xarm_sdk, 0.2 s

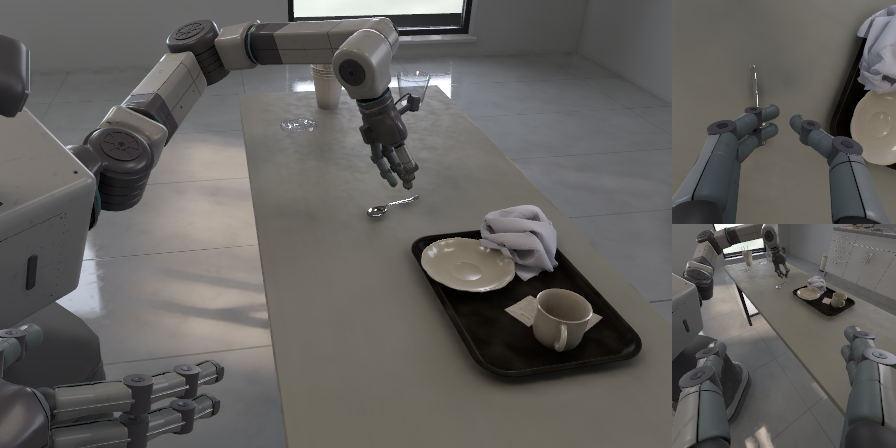R 629 -89 291, -19 89 -42, 97 23 4, 126, tips 0 -75 146, 12 74 147, -12 74 147. L 474 627 86, 24 27 -93, 90 -42 11, 11, tips 0 15 146, 12 -13 147, -12 -14 146. Camera 924 -251 592, -47 71 -53, 82 57 2
right.set_servo_cartesian([629.1, -88.7, 290.9, 175.2, -64.9, 107.7])
right.set_gripper_position(850)
right.move_thumb(0.0, -74.9, 145.6)
right.move_index(11.5, 73.6, 146.7)
right.move_middle(-11.5, 73.6, 146.7)
left.set_servo_cartesian([473.9, 627.0, 85.9, 173.5, -20.2, 67.3])
left.set_gripper_position(76)
left.move_thumb(0.0, 15.1, 145.9)
left.move_index(11.5, -13.1, 146.7)
left.move_middle(-11.5, -13.6, 146.2)

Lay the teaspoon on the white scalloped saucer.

right.set_servo_cartesian([629.0, -88.7, 291.0, 175.0, -65.0, 107.9])
left.set_servo_cartesian([446.7, 639.4, 82.8, 173.4, -19.2, 73.0])
left.move_thumb(0.0, 15.0, 145.9)
left.move_index(11.5, -13.2, 146.5)
left.move_middle(-11.5, -13.7, 146.1)
